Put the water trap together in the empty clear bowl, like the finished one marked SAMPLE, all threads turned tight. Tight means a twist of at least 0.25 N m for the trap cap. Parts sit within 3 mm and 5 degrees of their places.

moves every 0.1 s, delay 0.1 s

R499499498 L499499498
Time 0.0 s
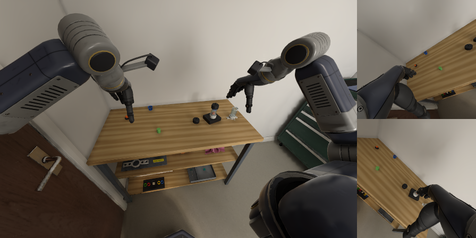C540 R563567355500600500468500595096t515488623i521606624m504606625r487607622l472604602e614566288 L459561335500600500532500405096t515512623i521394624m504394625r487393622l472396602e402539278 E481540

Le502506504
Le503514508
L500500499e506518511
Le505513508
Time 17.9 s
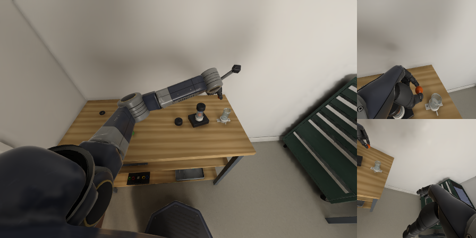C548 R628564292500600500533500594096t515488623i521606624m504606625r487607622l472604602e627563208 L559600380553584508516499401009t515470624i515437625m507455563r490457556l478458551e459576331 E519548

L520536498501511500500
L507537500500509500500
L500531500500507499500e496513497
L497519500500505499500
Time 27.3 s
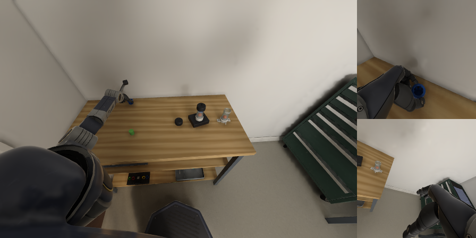C548 R628564292500600500533500594096t515488623i521606624m504606625r487607622l472604602e628563208 L410642424535584542577500437024t515482625i515428626m507457574r490460566l479461559e409595306 E519548

Lt500496499i500504499m500500498r500500498l500500499
L500500499m500500497r500500497l500500498
Ll501500497
Lm500500498r500499498l501499498
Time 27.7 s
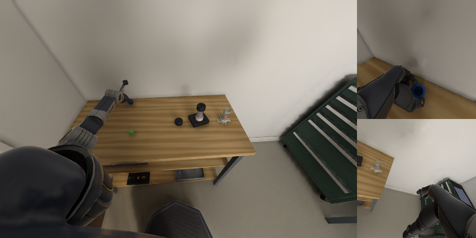C548 R628564292500600500533500594096t515488623i521606624m504606625r487607622l472604602e628563208 L410642424535584542577500437024t515481624i515429625m507457572r490460564l478461558e409595306 E519548

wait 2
L500497499
L500493499
L502485498e495493500
L508479496500501500500
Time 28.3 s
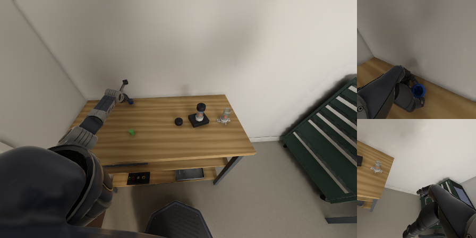C548 R628564292500600500533500594096t515488623i521606624m504606625r487607622l472604602e628563208 L410641424535584542577500437024t515481624i515429625m507457570r490459562l479460556e409595306 E519548

L522479494500504500500
L536482491500506500500
L544484489500508500500e499502497
L548484488500508500500e500500500
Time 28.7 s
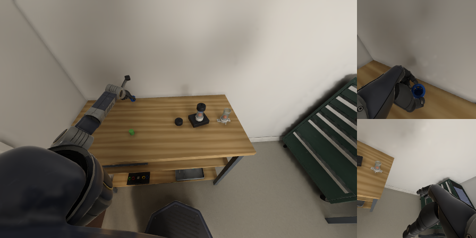C548 R628564292500600500533500594096t515488623i521606624m504606625r487607622l472604602e628563208 L419632421537584541574500433024t515481624i515429625m507457570r490459562l479460556e407594304 E519548

L549484488500508500500e502499502
L548485488500508500500e503499504
L548485488500509500500e505499506
L548484488500509500500e506497508
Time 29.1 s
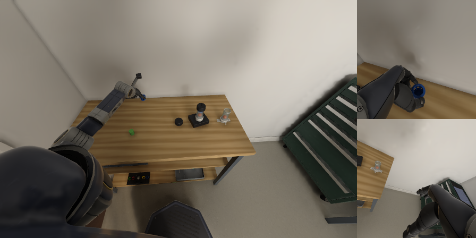C548 R628564292500600500533500594096t515488623i521606624m504606625r487607622l472604602e628563208 L441626416541584536566501425024t515481624i515429625m507457570r490459562l479460556e407594305 E519548

L548484488500508499500e508496510
L548484488500508499500e509495512
L548484489500508500500e511494514
L548485488500508500500e513494515
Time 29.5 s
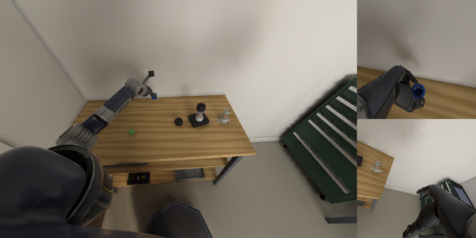C548 R628564292500600500533500594096t515488623i521606624m504606625r487607622l472604602e628563208 L462619411545584531556500417024t515481624i515429625m507457570r490459562l479460556e410593308 E519548

L548484488500508500500e515494515
L548484488500509500500e516492516
L548484488500509499500e518491517
L547484488500508499500e520491517
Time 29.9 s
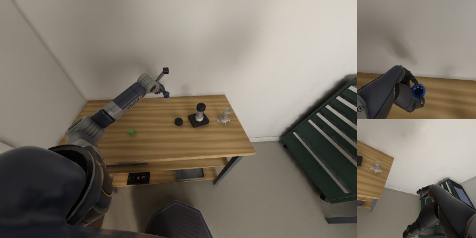C548 R628564292500600500533500594096t515488623i521606624m504606625r487607622l472604602e628563208 L483613406548584525545501411024t515481624i515429625m507457570r490459562l479460556e416590315 E519548

L547485489500508500500e522490517
L548485489500508500500e524489517
L549487488500508500500e526490516
L549489488500509500500e527491514
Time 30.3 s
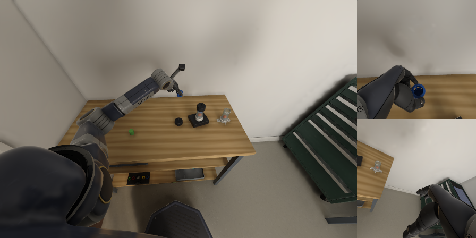C548 R628564292500600500533500594096t515488623i521606624m504606625r487607622l472604602e627563208 L505606401551584519534500406024t515481624i515429625m507457570r490459562l479460556e425585322 E519548

L549493488500509499500e529494512
L549496488500509499500e530494511
L549501488500508500500e532495509
L548505488501507500500e534498507
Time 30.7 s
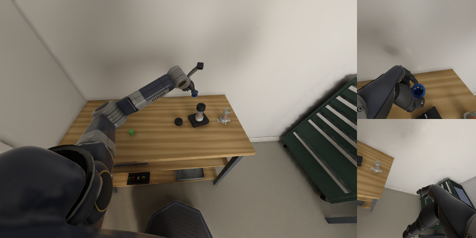C548 R628564292500600500533500594096t515488623i521606624m504606625r487607622l472604602e627563208 L527603396554584511521500402024t515481624i515429625m507457570r490459562l479460556e437582328 E519548

L548510488501507500500e534500505
L547514488500508500500e534501503
L545515489500508499500e534501501
L542516490501507499500
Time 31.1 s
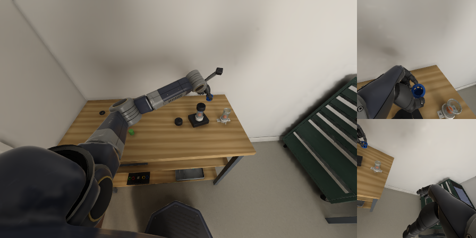C548 R628564292500600500533500594096t515488623i521606624m504606625r487607622l472604602e627563208 L549607390554584505509500400024t515481624i515429625m507457570r490459562l479460556e452581330 E519548

L534514491501506500500
L526510493500504500500
L515505496500502499500
L506502497500501499500
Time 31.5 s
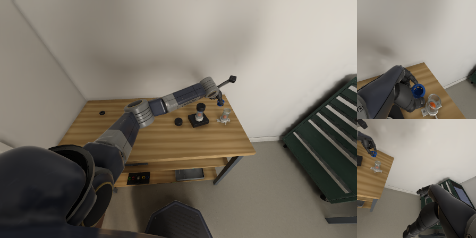C548 R628564292500600500533500594096t515488623i521606624m504606625r487607622l472604602e627563208 L565614387554584500500500400024t515481624i515429625m507457570r490459562l479460556e464582329 E519548

L501501499
hold
Lt499497499i501504499m500500499r500500499
hold
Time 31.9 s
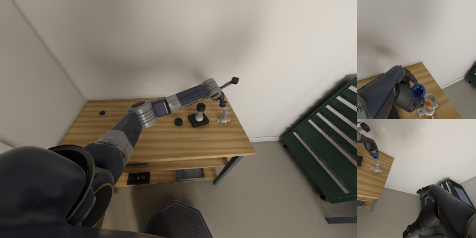C548 R628564292500600500533500594096t515488623i521606624m504606625r487607622l472604602e627563208 L567615386555584500499500400024t515481624i515429625m507457570r490459562l479460556e466583329 E519548

hold
hold
hold
hold
L497499499
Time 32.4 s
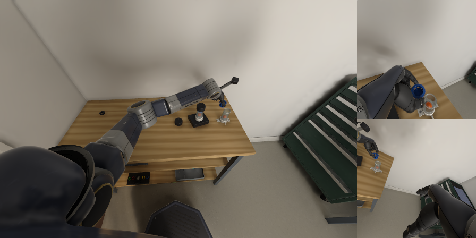C548 R628564292500600500533500594096t515488623i521606624m504606625r487607622l472604602e627563208 L567615386555584500499500400024t514482624i515429625m507457569r490459562l479460556e466583329 E519548

hold
hold
hold
L500499498t501496500i500503500
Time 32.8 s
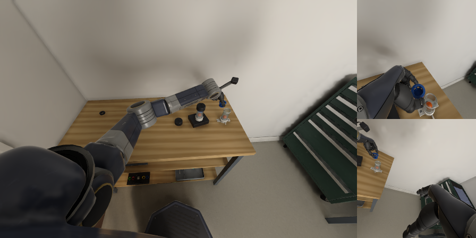C548 R628564292500600500533500594096t515488623i521606624m504606625r487607622l472604602e627563208 L567615386555584500499500400024t514482624i515429625m507457569r490459562l479460556e465583329 E519548

L502499496
L508499492499500499500
L514499488498500499500e512497499
L515501487498500499500e513496499
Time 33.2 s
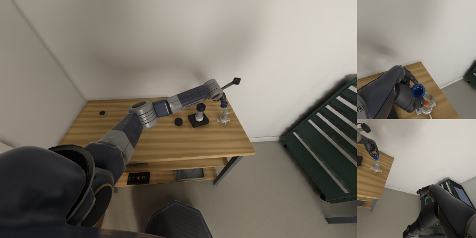C548 R628564292500600500533500594096t515488623i521606624m504606625r487607622l472604602e627563208 L569615384556583499499499400024t515481624i515429626m507457569r490459562l479460556e467583328 E519548

L513502489498500498500
L507505493
L501507498
L498508499
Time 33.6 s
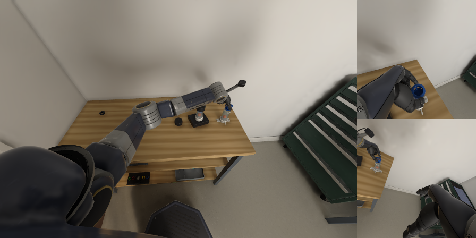C548 R628564292500600500533500594096t515488623i521606624m504606625r487607622l472604602e627563208 L574617380557582497499497400024t515481624i515429626m507457569r490459562l479460556e470583328 E519548

L498508499
L499509499
L499511499
L499509498
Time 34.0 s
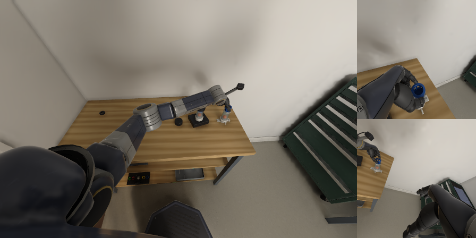C548 R628564292500600500533500594096t515488623i521606624m504606625r487607622l472604602e627563208 L574621380557582497499497400023t515481624i515428626m507457569r490459562l479460556e471585327 E519548

L499504499
Lt500496500i500504499
hold
L498499500
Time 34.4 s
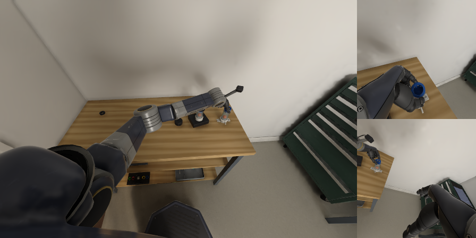C548 R628564292500600500533500594096t515488623i521606624m504606625r487607622l472604602e627563208 L574623380557582497499497400022t515481624i515431625m507457569r490459562l479460556e471586326 E519548

hold
Lt500497500i500502500
Lt500499500i500501500
L498500499t500501500i500499500
Lt500502500i500498500
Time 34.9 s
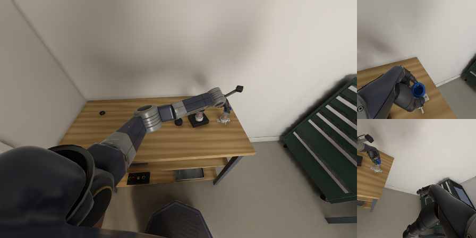C548 R628564292500600500533500594096t515488623i521606624m504606625r487607622l472604602e627563208 L574623380557582497499497400023t515481625i515430625m507457569r490459562l479460556e471586327 E519548

Lt500503500i500496500
L499497499t500504500i500495500
L499492499t500508500i500490500m500500502r500500502l500500501
L499481499t500505500m500500504l500500502
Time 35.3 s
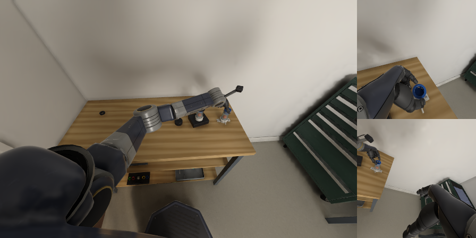C548 R628564292500600500533500594096t515488623i521606624m504606625r487607622l472604602e627563208 L574622380557582497499497400029t515485625i515425625m507457569r490459562l479460556e471586326 E519548

L499471499r500501503e502485505
L499461499i500498500m500500503r500500502l500500502e502480506
L499456500r500500502l500501501e504477506
L499459499r500500501l500501501
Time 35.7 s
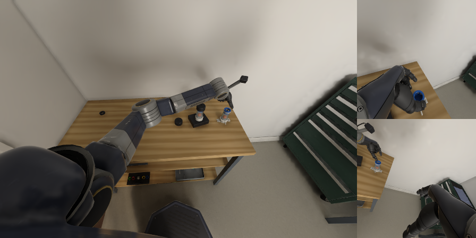C548 R628564292500600500533500594096t515488623i521606624m504606625r487607622l472604602e627563208 L574609380557582497499497400037t515489625i515418625m507457574r490459565l479460559e471580328 E519548

L499467499
L499479499
L498489499
hold
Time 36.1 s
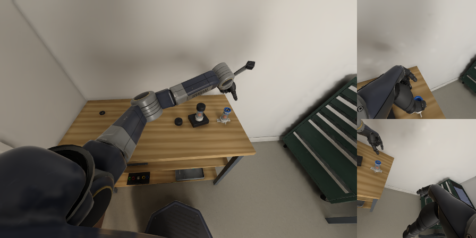C548 R628564292500600500533500594096t515488623i521606624m504606625r487607622l472604602e627562208 L574597380557582497499497400037t515489625i515418625m507457574r490460566l479461559e472573330 E519548

hold
hold
B500500503
B498501512
L499499500 B496503525
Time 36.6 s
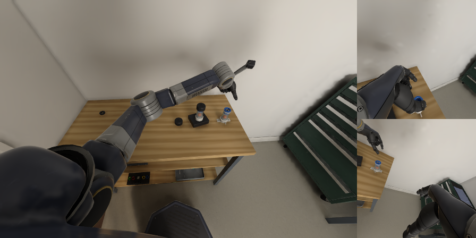C548 R628564292500600500533500594096t515488623i521606624m504606625r487607622l472604602e627562208 L574596380557582497499497400037t515489625i515418625m507457574r490460566l479461559e472573330 E519548

B495504539
B493505550
B492506560
B491507567
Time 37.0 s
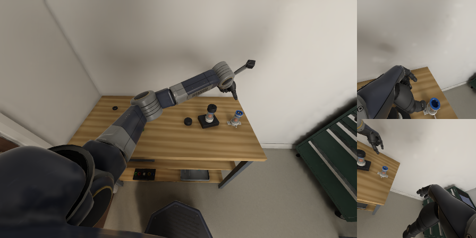C548 R628564292500600500533500594096t515488623i521606624m504606625r487607622l472604602e627562208 L574596380557582497499497400037t515489625i515418625m507457574r490460566l479461559e471573330 E519548

B490507572
B489507574
B489507574
B490507571
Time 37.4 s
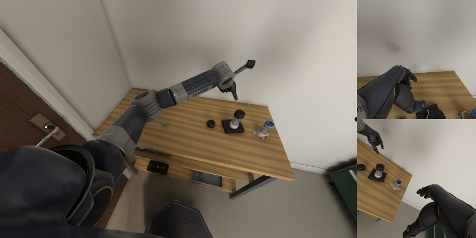C548 R628564292500600500533500594096t515488623i521606624m504606625r487607622l472604602e627562208 L574596380557582497499497400037t515489625i515418625m507457574r490460566l479461559e472573330 E519548

B491507566
B492506558
B493505548
B495503536
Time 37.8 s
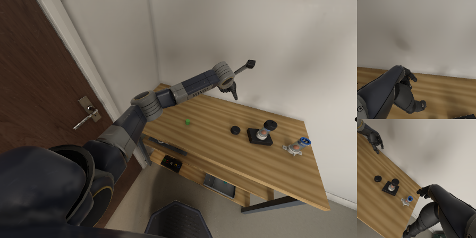C548 R628564292500600500533500594096t515488623i521606624m504606625r487607622l472604602e627562208 L575596380557582497499497400037t515489625i515418625m507457574r490460566l479461559e472573330 E519548

B497502523
B499501510
hold
hold
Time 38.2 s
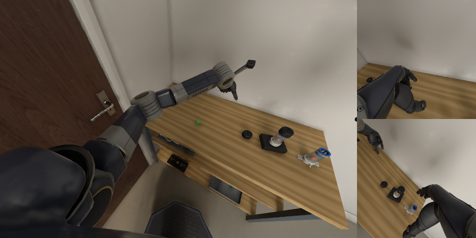C548 R628564292500600500533500594096t515488623i521606624m504606625r487607622l472604602e627563208 L575596380557582497499497400037t515489625i515418625m507457574r490460566l479461559e472573330 E519548

hold
hold
hold
hold
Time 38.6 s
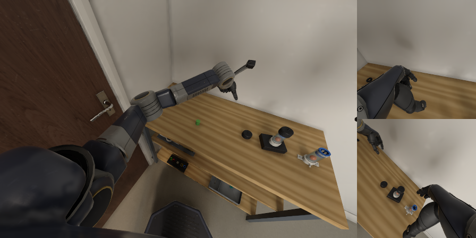C548 R628564292500600500533500594096t515488623i521606624m504606625r487607622l472604602e627563208 L574596380557582497499497400037t515489625i515418625m507457574r490460566l479461559e472573330 E519548

hold
E499500
E485499
E459497
E426495
